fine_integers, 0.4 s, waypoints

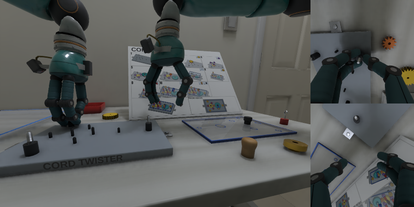R 464 -103 74, 0 0 -100, 74 67 1, 60, tips 0 -39 145, 12 38 147, -12 38 147. L 462 123 33, -10 3 -99, 99 -10 -10, 1, tips 0 9 145, 12 -12 147, -12 -7 146. Base. Head -11 9. Camera 178 -18 109, 97 -19 -16, -19 -98 0
46359,-10277,7426,12801,28667,75,5999,0,-3896,14540,1152,3797,14657,-1152,3829,14688,46163,12279,3325,-22606,-20488,761,57,0,858,14505,1152,-1155,14728,-1151,-661,14607,0,0,0,-1927,1590

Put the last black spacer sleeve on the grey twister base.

46378,-10295,7421,12801,28666,78,6092,0,-3911,14538,1152,3833,14661,-1152,3865,14691,46183,12376,2925,-22604,-20505,760,0,0,534,14388,1152,-587,14440,-1152,-577,14523,-3,-5,1,-1927,1590
